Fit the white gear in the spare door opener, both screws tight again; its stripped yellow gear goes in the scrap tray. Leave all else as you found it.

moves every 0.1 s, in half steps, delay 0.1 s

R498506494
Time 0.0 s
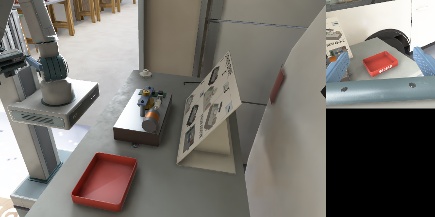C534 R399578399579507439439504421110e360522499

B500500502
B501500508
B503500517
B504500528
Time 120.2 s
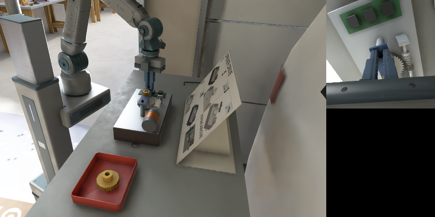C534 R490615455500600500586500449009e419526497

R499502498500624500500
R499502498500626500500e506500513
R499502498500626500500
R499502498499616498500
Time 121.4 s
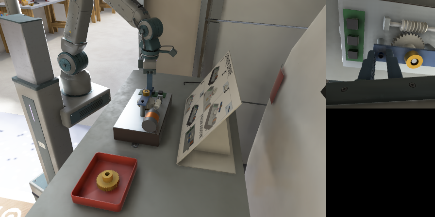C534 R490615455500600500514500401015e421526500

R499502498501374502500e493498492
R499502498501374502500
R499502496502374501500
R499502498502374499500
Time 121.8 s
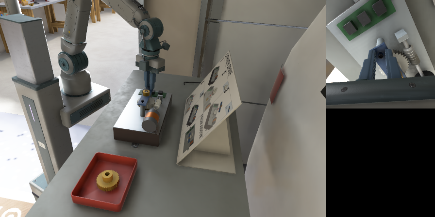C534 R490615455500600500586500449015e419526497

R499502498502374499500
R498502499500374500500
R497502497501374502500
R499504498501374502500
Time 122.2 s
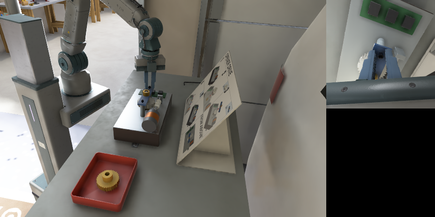C534 R490615455500600500593500536015e418526496

R499504498502376501500e495500491
R499502498502376499500
R499502496500374500500
R499502498500374500500
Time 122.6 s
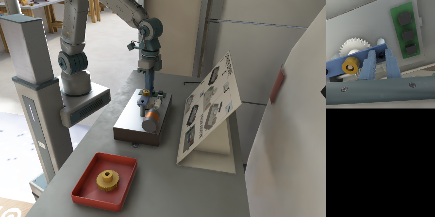C534 R490615455500600500531500595015e417526493

R499502498501374502500
R497502497501374502500
R499502498500374500500e495502491
R499502498502374499500
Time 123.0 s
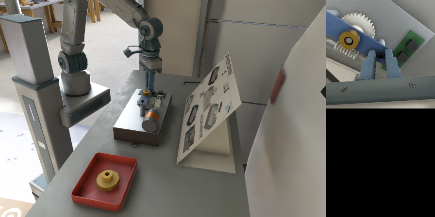C534 R490615455500600500445500583015e416526492

R497502497502374501500
R499504498501374502500
R499504498500374500500
R498502499500392500484
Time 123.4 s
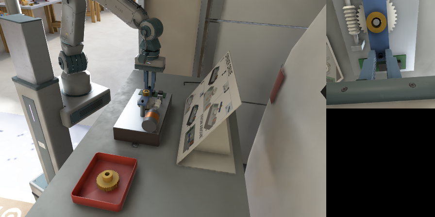C534 R490615455499600500400499509015e415526489

R498502499500474500500
R499502498500564500500
R498502499500616500500e508498512
R498502499499626498500
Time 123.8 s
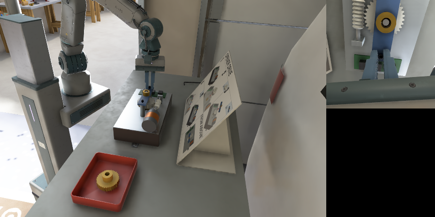C534 R490615455500600500400500508009e414526489

R498502499499626498500
R498502499500626500500
R498502499500626500500
R498502499500626500500
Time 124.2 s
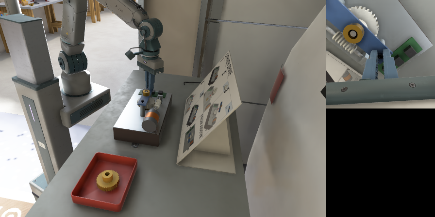C534 R490615455500600500444500583009e416526491

R498502499500626500500
R498500499500626500500e508500512
R498500499500626500500
R498500499499626498500
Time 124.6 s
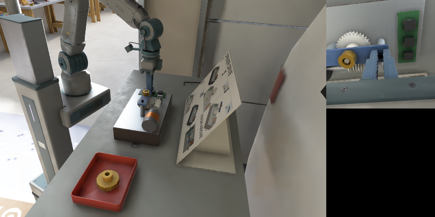C534 R490615455500600500530500595009e417526493

R498500499499626498500
R498500499499626498500
R498500499500626500500
R498500499500626500500
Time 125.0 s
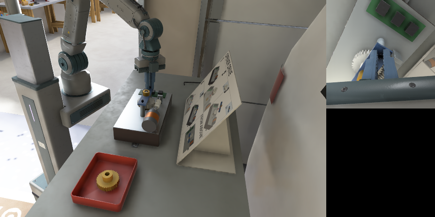C534 R491615455500600500593500535009e418526495

R498500499500624500500e507500510
R499500498500624500500
R499500498499626498500
R499500498499626498500
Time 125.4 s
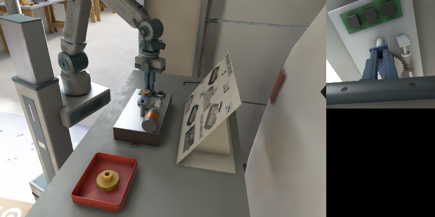C534 R491615455499600500586501450009e419526497

R499500498499626498500
R498502499500626500500
R498502499500626500500
R499502498500618500500e505500511
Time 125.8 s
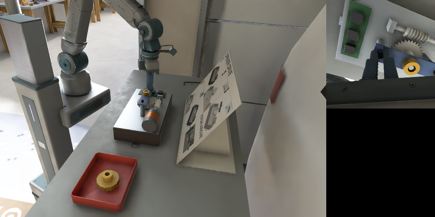C534 R491615455500600500514500401009e421526499

R499502498500576500500
R499502498500530500500
hold
hold
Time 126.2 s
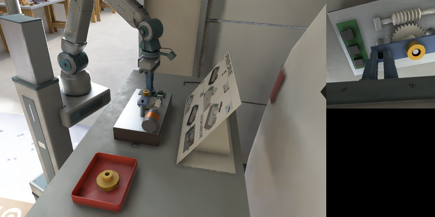C534 R491615455500600500469500405009e422526500

R499500498500450500510
R499500498500400500507
R498502499500376500500
R497502497500374500500
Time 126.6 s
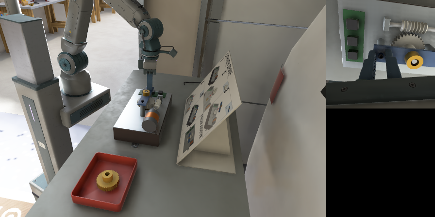C534 R491615455500600500514500401016e421526499

R499502496501374502500
R499502498501374502500
R499502498502374501500e493500492
R499502498502374499500
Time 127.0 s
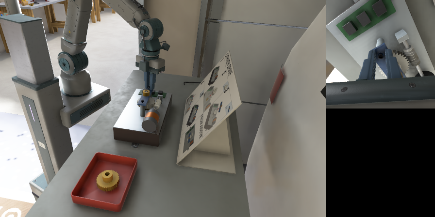C534 R491615455500600500586500449016e420526498

R499502496502374499500
R499502498501374502500
R499502498501374502500
R499502496500376500500
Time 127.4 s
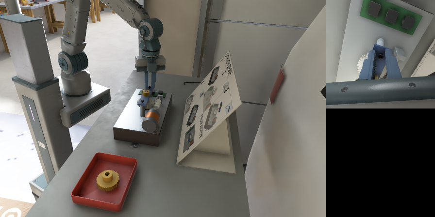C534 R491615455499600500593501536016e418526496

R498502499502376499500
R498502499501374502500e495500491
R499502498501374502500
R499502496500374500500
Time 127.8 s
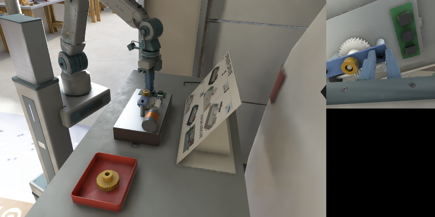C534 R490615455500600500531500595016e417526494

R499502498502374499500
R499502498502374501500
R499502498501374502500
R499502498500374500500
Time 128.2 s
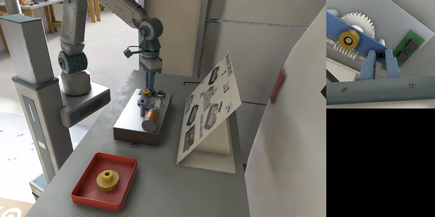C534 R491615455500600500445499583016e416526491

R498502499500374500500e493500492
R497502497501376502500
R499502496501376502500
R499502498502390499484
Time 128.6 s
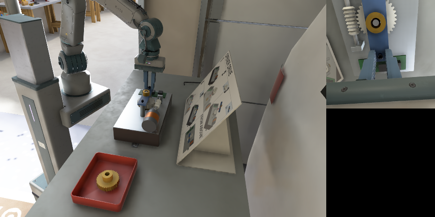C534 R490615455499600500400499509016e414526489

R499502498502474499500
R498502499500566500500
R499502498499616498500
R499502498499626498500
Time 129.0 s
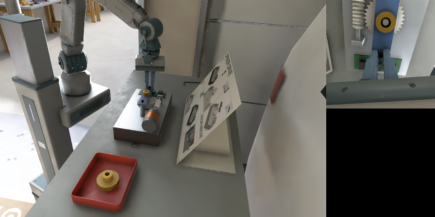C534 R490615455500600500400500508009e414526488

R498502499500626500500e508500514
R498502499500626500500
R498502499500624500500
R498502499500624500500
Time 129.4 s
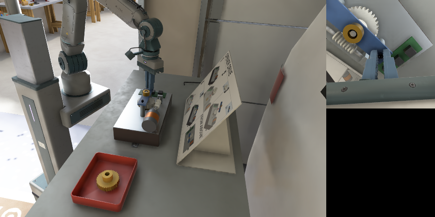C534 R491615455500600500445500583009e415526491

R498502499500626500500
R498502499500626500500
R498502499500626500500
R498502499500626500500e507498510
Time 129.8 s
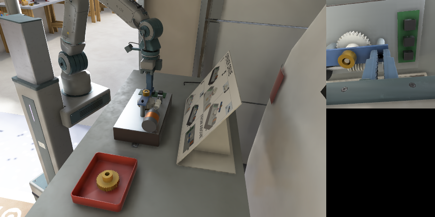C534 R491615455500600500530500595009e417526493

R498502499500626500500
R498502499500626500500
R498502499500626500500
R499502498500626500500
